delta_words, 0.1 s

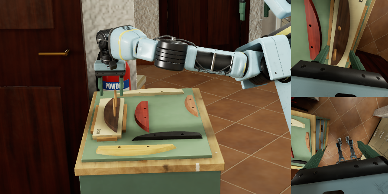R 436 404 1991, 0 100 0, 90 0 44, 110. L -149 622 1721, -1 100 1, -100 -1 3, 64. Base. Camera 737, -1 35 94, 100 3 0

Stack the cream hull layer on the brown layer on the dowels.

R right 0 L right 22 up 31 away 36 cw 12 B500500500
